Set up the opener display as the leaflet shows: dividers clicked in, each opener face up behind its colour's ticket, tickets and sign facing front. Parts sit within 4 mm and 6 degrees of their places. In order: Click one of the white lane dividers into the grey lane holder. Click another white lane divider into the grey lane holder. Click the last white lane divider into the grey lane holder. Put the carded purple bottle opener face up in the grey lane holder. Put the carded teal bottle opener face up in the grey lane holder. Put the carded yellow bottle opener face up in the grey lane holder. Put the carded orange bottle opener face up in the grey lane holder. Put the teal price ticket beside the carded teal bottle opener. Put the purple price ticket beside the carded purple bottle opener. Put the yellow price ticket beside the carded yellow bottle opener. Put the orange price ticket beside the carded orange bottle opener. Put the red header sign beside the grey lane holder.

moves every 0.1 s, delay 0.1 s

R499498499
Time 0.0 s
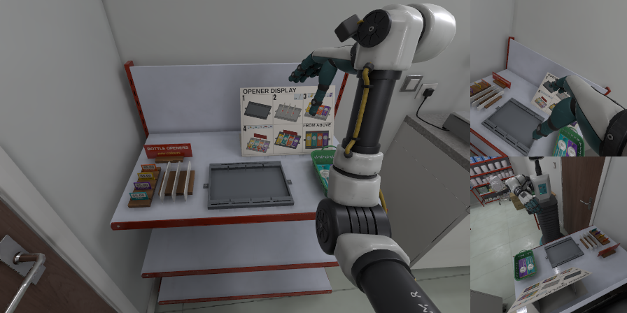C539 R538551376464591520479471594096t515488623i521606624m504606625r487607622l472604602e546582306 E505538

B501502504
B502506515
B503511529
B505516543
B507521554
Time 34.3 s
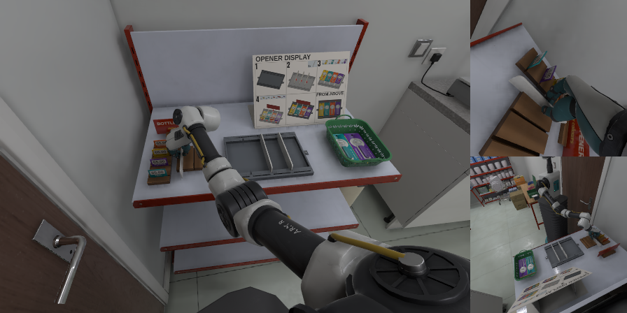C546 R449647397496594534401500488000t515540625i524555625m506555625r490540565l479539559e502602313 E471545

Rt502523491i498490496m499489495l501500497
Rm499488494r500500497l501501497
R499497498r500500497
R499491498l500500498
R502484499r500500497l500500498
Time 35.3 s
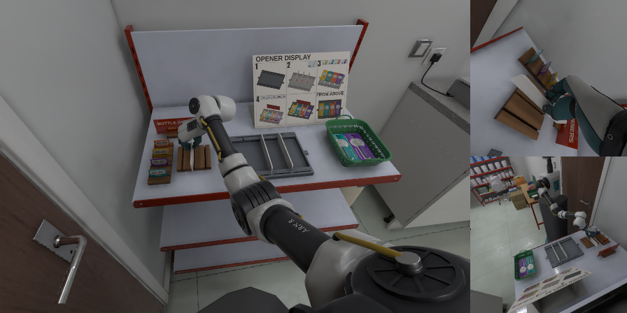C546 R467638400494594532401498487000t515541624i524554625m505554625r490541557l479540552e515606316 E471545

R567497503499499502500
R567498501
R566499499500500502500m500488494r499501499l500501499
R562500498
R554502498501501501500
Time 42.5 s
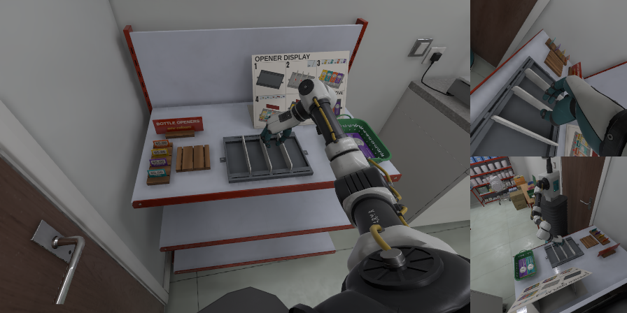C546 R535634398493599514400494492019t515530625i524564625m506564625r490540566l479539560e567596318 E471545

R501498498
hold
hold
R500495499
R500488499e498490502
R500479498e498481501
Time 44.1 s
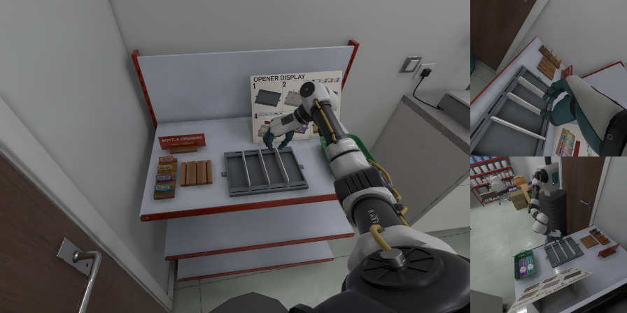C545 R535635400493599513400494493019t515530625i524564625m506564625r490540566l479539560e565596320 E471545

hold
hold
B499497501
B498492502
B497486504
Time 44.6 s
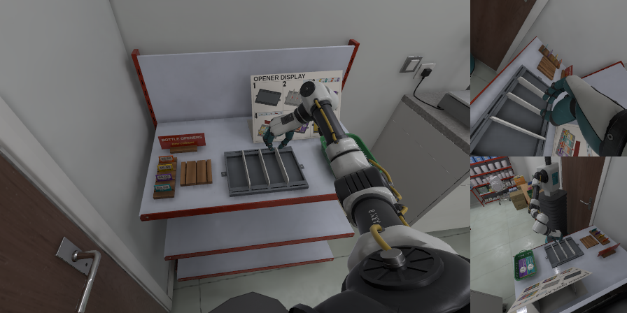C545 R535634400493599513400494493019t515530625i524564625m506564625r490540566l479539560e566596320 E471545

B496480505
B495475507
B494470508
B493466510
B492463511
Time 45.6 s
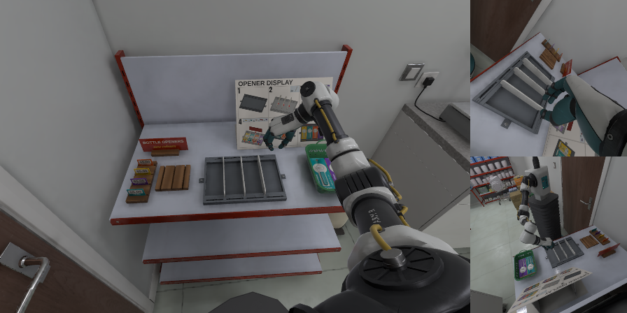C545 R535634400493599513400494493019t515530625i524564625m506564625r490540566l479539560e565595320 E471545

B491458512
B491460512
B492463511
B493466509
B493470508
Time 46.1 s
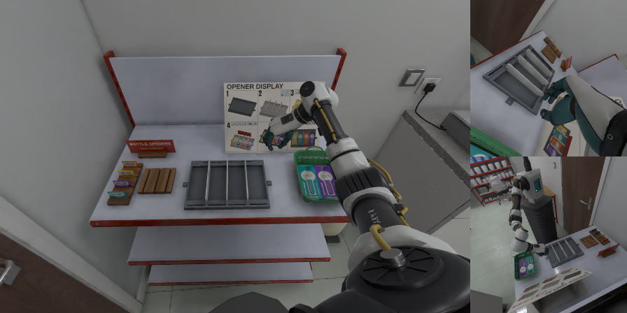C545 R534634400493599513400494493019t515530625i524564625m506564625r490540566l479539560e564596319 E471545

B494475507
B496480506
B497486504
B498492502
hold
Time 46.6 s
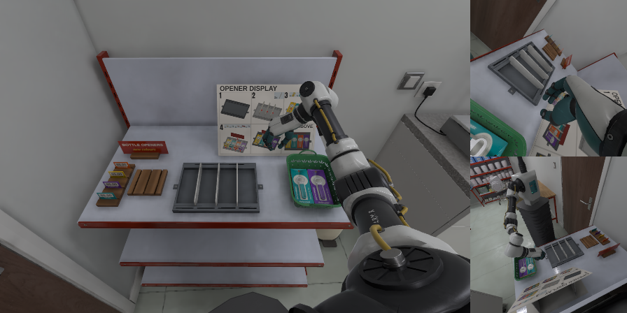C545 R534634399493599513400494493019t515530625i524564625m506564625r490540566l479539560e564596319 E471545

hold
hold
hold
hold
hold
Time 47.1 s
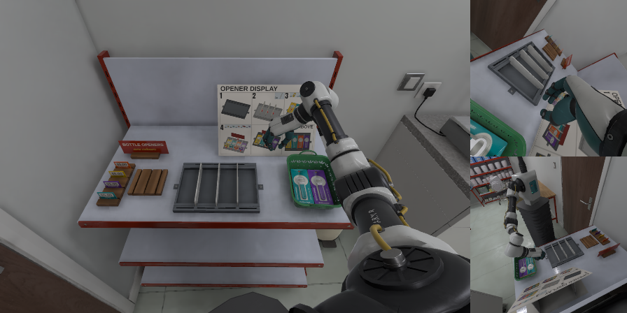C545 R535634400493599513400494493019t515530625i524564625m506564625r490540566l479539560e565596320 E471545

hold
hold
hold
E489504
E466512
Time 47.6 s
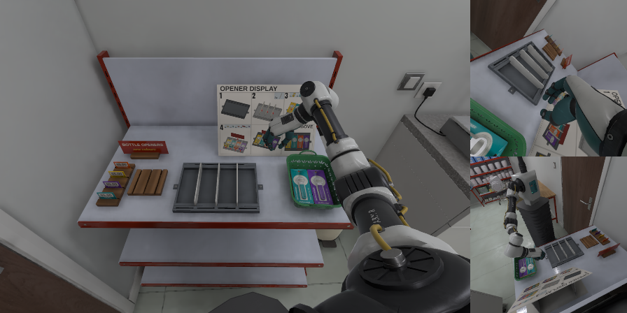C545 R533634400493599513400494492019t515530625i524564625m506564625r490540566l479539560e564595320 E470545

E442521
E433524
E447519
hold
hold
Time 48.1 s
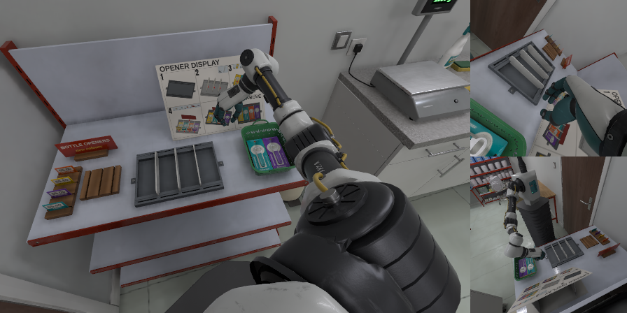C551 R488632405490599511406494467019t515530625i524564625m506564625r490540566l479539560e539594336 E455551

hold
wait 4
Rt500498500i500503501m500498499
Rt499487502i498515503m499489490
Rt500472502i498530502m499479472
Rt500464499i495534498m500482458
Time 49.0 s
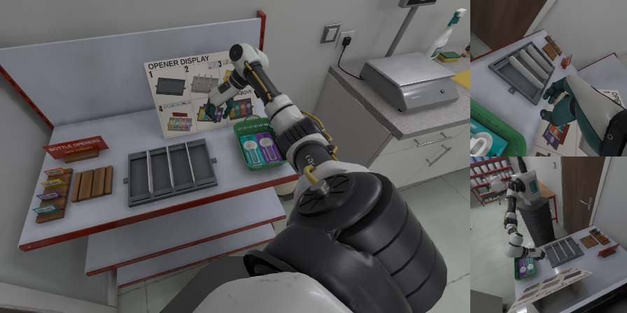C551 R484632405490599511407494464023t515527625i524569627m506560623r490540566l479539560e536594337 E454551

Rt501471496i493526495m501493463
Rm501500481
Rt500493498i496506498m500500494
Rm500500497
hold
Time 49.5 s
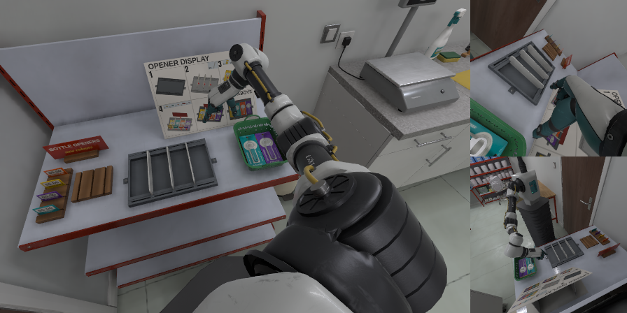C551 R484632405490599511407494464071t515488623i516605624m506543577r490540566l479539560e536594337 E454551

Rt500505501i500498500m500501498
R504499498t500512501i500487501
R510499498499500499500t500515501i500484501
R523504497497501498500t500513500i500485501
R536510496496501497500t500512500i500486500
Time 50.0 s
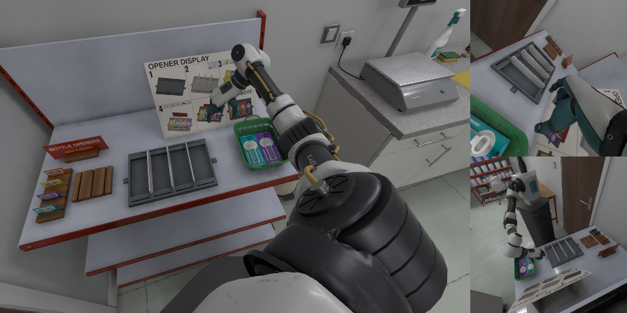C551 R488633405491599509407495465048t515503624i515589625m506544574r490540566l479539560e539593337 E454551

R548516495496502497500t500513500i500487500
R555519495496502496500t500514500i500488500
R559519494496503496500t500511500i500488500
R559518493496503497500t500509500i500489500
R556517492497503497500t500508500i500495500
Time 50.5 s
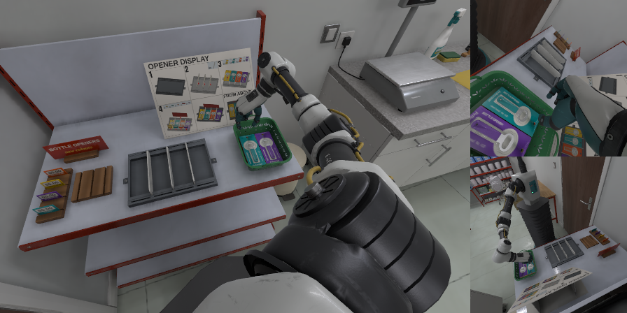C551 R514643402497600502405497469021t515521624i515570625m506544574r490540566l479539560e554589334 E454551

R551515492498503497500t500501500i500499500
R538512493t501505499i501493499m500500499r500500499l500500499
R524509495500501498500t500504500i500498500m500500499r500500499l500501500
R511505497500501499500t500507499i500493499l500500499
Rt500499500i499502500l500500501
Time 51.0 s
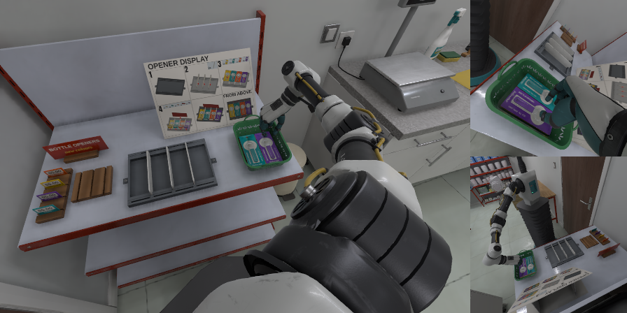C551 R531649400500600500404500472011t515528624i516564625m506544574r490540566l479539559e561586333 E454551

Rt500500501m500500501r500500501
Rt500499501
hold
hold
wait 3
R499508493500501500500
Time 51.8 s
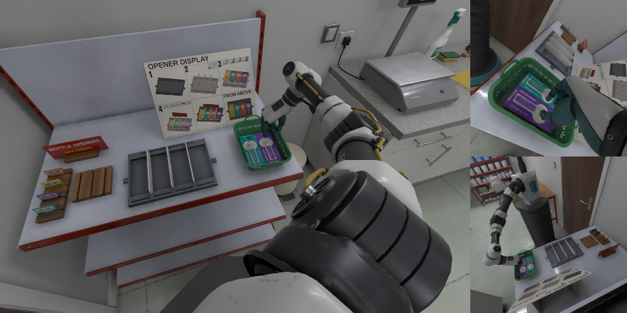C551 R532649400500600500404500472012t515528625i515566625m506544575r490540567l479539560e561586333 E454551

R500518489500503500500
R501526484500504500500
R502526482500503500500
R501524486500502500500
R500519492
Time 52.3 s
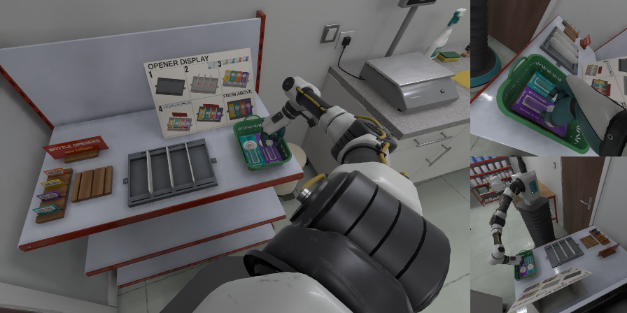C551 R532660395500600500403500476012t515528625i515566625m506544575r490540567l479539560e564588329 E454551

R500510497
hold
hold
R499498498t500507500i500497501
hold
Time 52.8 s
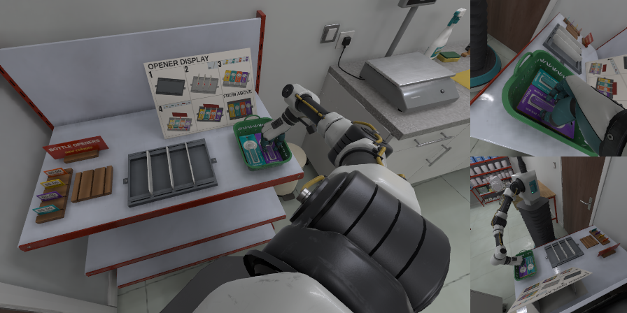C551 R532664394500600500403500477012t515528625i515566625m506544575r490540567l479539560e563591328 E454551

Rt500502499i500495500
Rt500505498i500495498m500500499r500500499l500500499
Rt501511496i502490496m500500497r500500497l501500497
Rt501516495i502487495
Rt501509498i501493498m500500497r500500497l501501497
Rt500507498i500495499m500500497r500500497l500500497
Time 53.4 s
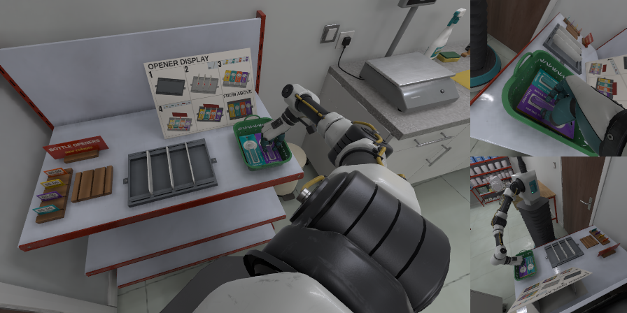C551 R532664394500600500403500477006t515532624i516563625m506544572r490540564l479539558e564591328 E454551

Rt500504499m500500497l500500498
Ri501496499m500500497r500501497l500501498
Rt501506499i501495499m500500497
Rt501507498i501494498m500500497r500501498l500501498
R500497498
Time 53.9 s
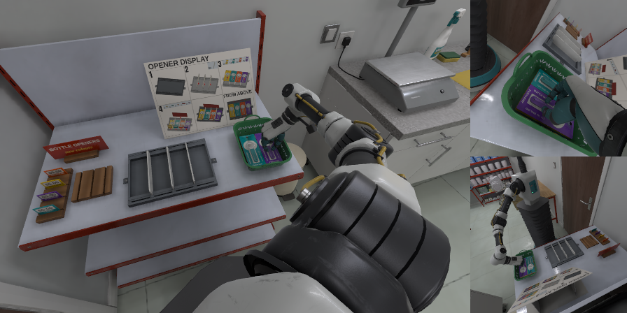C551 R532664394500600500403500477000t516536623i516559624m506544567r490541560l479541554e564590328 E454551

R500491498t501509497i501492497m500500497r500501498l500501498
R500480499
R499467499
R493462497500499500500m500501499r500501498l500500499
R483465496500497499500
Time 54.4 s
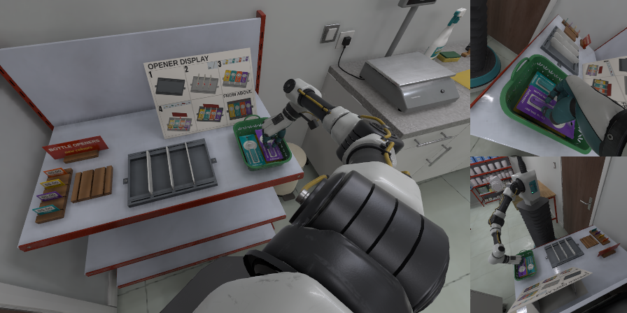C551 R532656394500600500403500477000t516536623i516559624m506544564r490542558l478542552e570583328 E454551

R467474493500496499500
R451483490501495499500
R439490487501495499500
R435494485500495500500
R436497483500497500500
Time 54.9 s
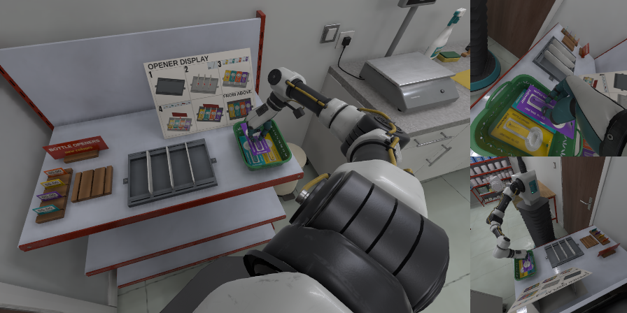C551 R512646390502600501405502470001t516536623i516559624m507545563r490542556l478541551e564590329 E454551

R437499481
R438500479
R438501477500501501500
R441503477500502501500
R447506478500503501500
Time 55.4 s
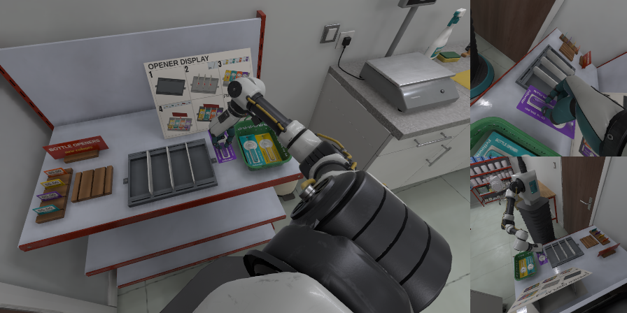C551 R481647381501600500405501469001t516536623i516559624m507545563r490542556l478541551e543607325 E454551

R458507482500503501500
R473507487500502501500
R486505492
hold
hold
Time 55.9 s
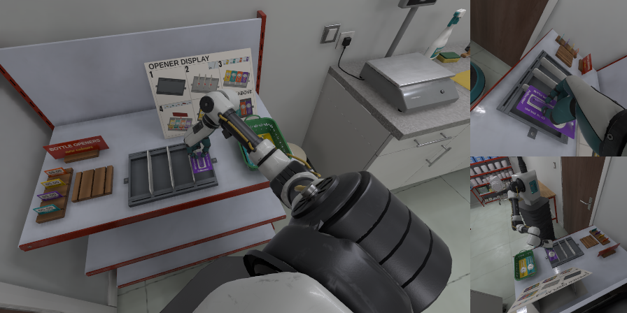C551 R466651375500600500404500472001t516536623i516559624m507545563r490542556l478541551e533613320 E454551

hold
hold
R500499499
hold
hold
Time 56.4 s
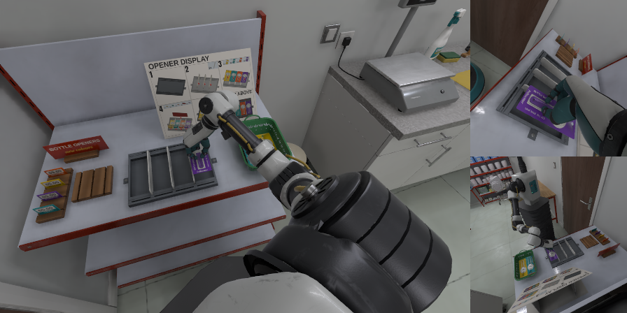C551 R466651375500600500404500472001t516536623i516559624m507545563r490542556l478541551e533614320 E454551

R500498499
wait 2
R500504500498500499500
R501511501496500499500
R500516501496499499500
R500518500497499499500
R500517499
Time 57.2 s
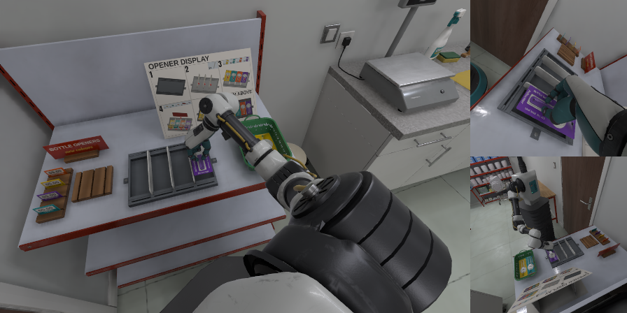C551 R466656375501600495404500471001t516536623i516559624m507545563r490542556l478541551e529614320 E454551

R500516499
R500513499
R500511498
R500508498
R500507498
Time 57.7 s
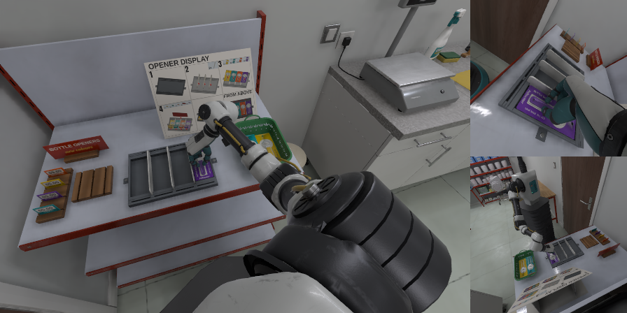C551 R466664375502600494404500471001t516536623i516559624m507545563r490542556l478541551e527615319 E454551

R500503499
hold
hold
Rt500508498i501493498
R500498499t500502499i500497499m500499504r500498502l500499501
R500496499t500497501i500502501m500497506r500498507l501498506
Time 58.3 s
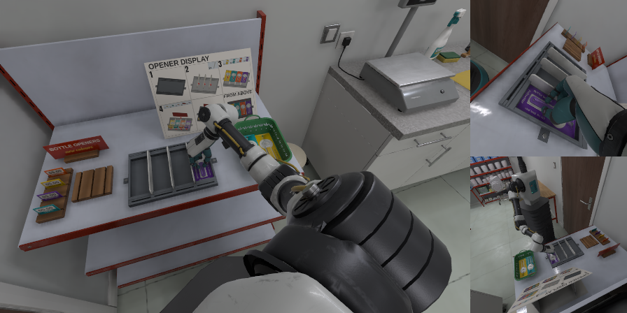C551 R466666376502600495404500471001t516536623i516559624m507545564r490542557l478541551e526615319 E454551

R500495499t499494501i499503501m500499506r500498509l501498505
Ri499504501
Rm500500502r500501503l500500502
Rt500499500m500500502r500500501
Rm500500502l500500502
Ri500499500m500500502l500500502
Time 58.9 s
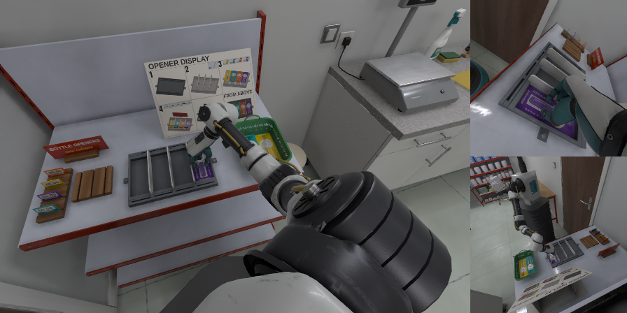C551 R466665376502600495404500471007t515531624i515564625m507543571r490540566l478539558e527615319 E454551

R500495499m500500502
R500488498m500500502
R502478499t500497500i500503500
R504469500m499501501
R516468506
R535475514499499499500
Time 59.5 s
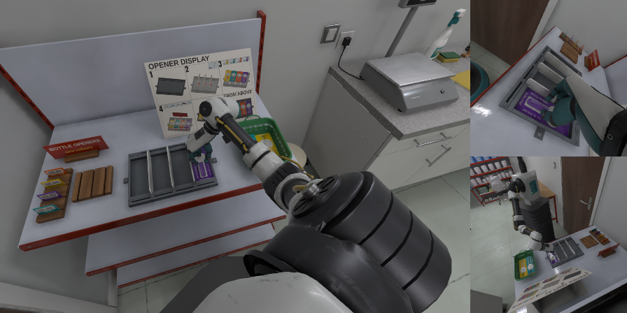C551 R467656376502600495404500471011t515529624i515565625m506543574r490540566l478539559e532612322 E454551

R551483520
R559487523500500500500
R561490523501502501500
R561491523502503501500
R558493522503503501500
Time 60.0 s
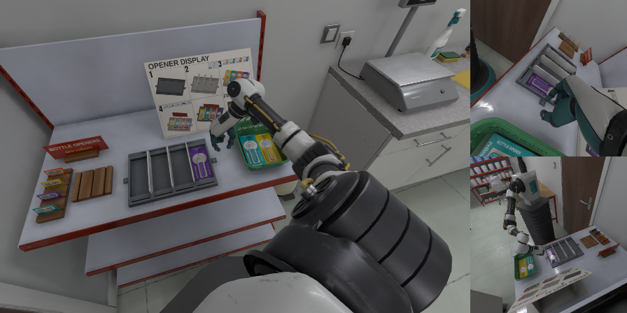C551 R493649386502600495404500472012t515528624i515566625m506544574r490540566l478539559e553598328 E454551

R553496519503504501500
R543499515503504501500
R529502510503503501500
R515503504
hold
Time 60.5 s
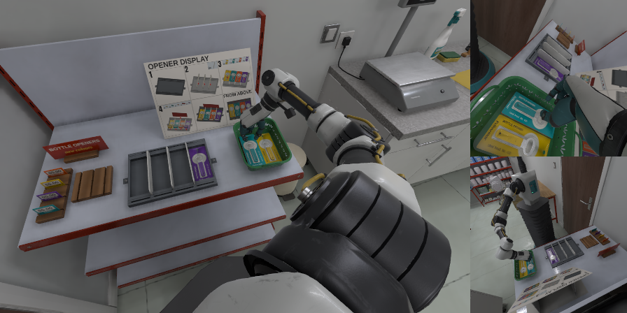C551 R513649394500600500403500477012t515528624i515566625m506544574r490540566l478539559e563589329 E454551

R500499499
R499498499
hold
R500500498
R500508496
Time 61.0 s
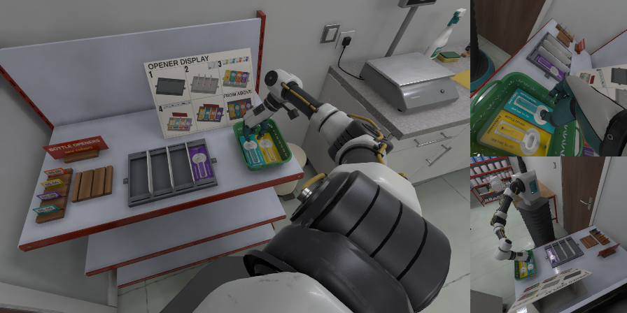C551 R515650395500600500403500477012t515528624i515566625m506544574r490540566l478539559e563589329 E454551

R501517492
R501525488
R502527486
R501524489
R501519494
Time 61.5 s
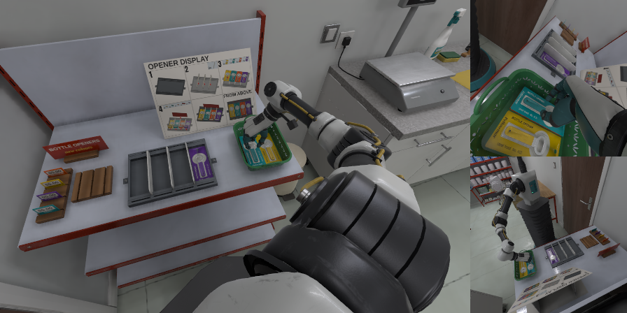C551 R516659391500600500403500477012t515528624i515566625m506544574r490540566l478539559e563593327 E454551

R500510498
hold
hold
Rt500505500i500495500
hold
